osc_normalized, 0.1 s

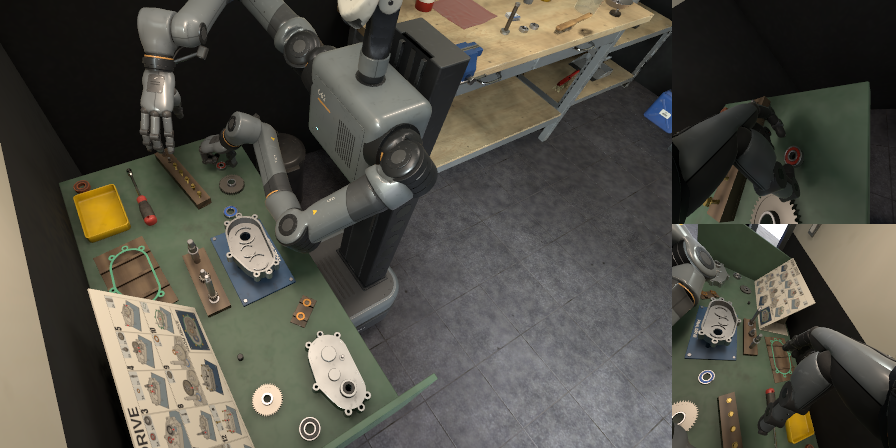R 467 -189 1107, 1 0 -100, 57 82 0, 96, tips 17 -13 122, 29 106 123, 6 107 125, -18 107 121. L 347 -288 845, 0 0 -100, -69 73 0, 26, tips 17 -17 108, 27 -75 109, 6 -44 75, -13 -40 67. Base. Camera 576 600 1807, -37 -44 -82, -85 52 10

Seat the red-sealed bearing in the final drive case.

[0.000, 0.000, 0.000, 0.000, 0.000, 0.000, -1.00, 0.000, 0.000, 0.000, 0.000, 0.000, 0.000, 0.000, 0.000, 0.000, 0.000, 0.000, 0.000, -0.002, -0.001, -0.037, 0.000, 0.000, 0.000, 0.46, 0.000, 0.000, 0.000, 0.000, 0.000, 0.000, 0.000, 0.000, 0.000, 0.000, 0.000, 0.000, 0.000, 0.000, 0.000]
